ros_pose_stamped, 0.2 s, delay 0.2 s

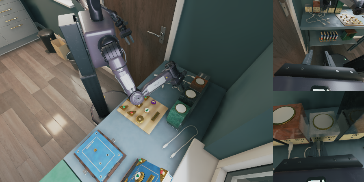R 523 -396 47, 34 -61 -72, -87 -50 1, 12. L 329 228 110, 28 -77 -57, -94 -34 0, 40. Base. Camera -18 -829 835, 21 56 -80, 94 -35 0
right_pose: {position: {x: 0.5229, y: -0.3956, z: 0.0475}, orientation: {x: 0.802, y: -0.464, z: 0.325, w: 0.192}}
right_gripper: {position: 0.0116}
left_pose: {position: {x: 0.3295, y: 0.2277, z: 0.1100}, orientation: {x: 0.725, y: -0.510, z: 0.379, w: 0.266}}
left_gripper: {position: 0.0396}
base: {forward: 0.0000, left: 0.0000, turn_left: 0.000}

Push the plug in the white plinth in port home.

right_pose: {position: {x: 0.5267, y: -0.4074, z: 0.0479}, orientation: {x: 0.799, y: -0.465, z: 0.327, w: 0.194}}
right_gripper: {position: 0.0000}
left_pose: {position: {x: 0.3304, y: 0.2271, z: 0.1099}, orientation: {x: 0.725, y: -0.510, z: 0.379, w: 0.265}}
base: {forward: -0.0001, left: 0.0002, turn_left: 0.000}
